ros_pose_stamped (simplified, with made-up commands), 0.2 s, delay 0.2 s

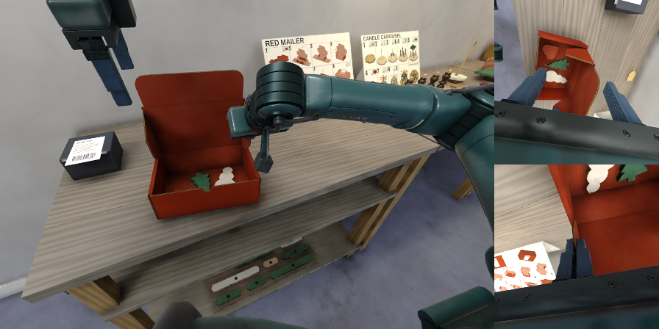R 504 -142 154, 70 -2 -72, 2 100 -1, 3. L 493 70 299, 28 0 -96, 96 -1 28, 86. Base. Camera 109 -23 408, 74 -21 -64, -28 -96 0
right_pose: {position: {x: 0.5045, y: -0.1416, z: 0.1539}, orientation: {x: 0.006, y: 0.926, z: -0.006, w: 0.377}}
right_gripper: {position: 0.0030}
left_pose: {position: {x: 0.4928, y: 0.0698, z: 0.2995}, orientation: {x: 0.702, y: 0.698, z: 0.100, w: 0.099}}
left_gripper: {position: 0.0855}
base: {forward: 0.0000, left: 0.0000, turn_left: 0.000}

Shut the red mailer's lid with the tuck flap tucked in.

right_pose: {position: {x: 0.4836, y: -0.1426, z: 0.1095}, orientation: {x: 0.008, y: 0.904, z: -0.001, w: 0.426}}
right_gripper: {position: 0.0049}
left_pose: {position: {x: 0.4984, y: -0.0050, z: 0.2771}, orientation: {x: 0.708, y: 0.693, z: 0.097, w: 0.096}}
base: {forward: 0.0002, left: 0.0001, turn_left: 0.000}
